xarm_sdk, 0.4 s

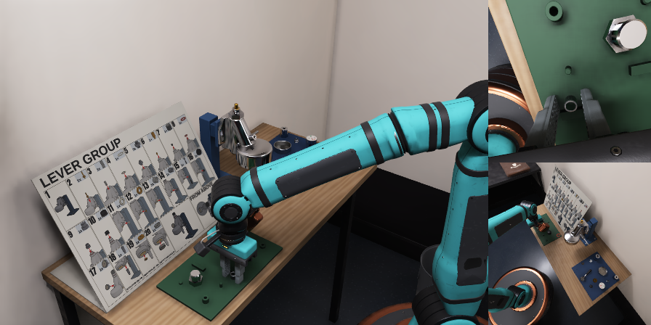R 344 476 23, 0 0 -100, 94 35 0, 28. Base. Camera -399 919 906, 70 -45 -55, -55 -84 -1
arm.set_servo_cartesian([343.7, 475.6, 23.2, -179.9, -0.1, 110.6])
arm.set_gripper_position(219)
base.move(0.0, 0.0, 0.0)

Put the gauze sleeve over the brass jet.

arm.set_servo_cartesian([344.0, 475.4, 22.4, -179.9, -0.1, 110.1])
arm.set_gripper_position(196)
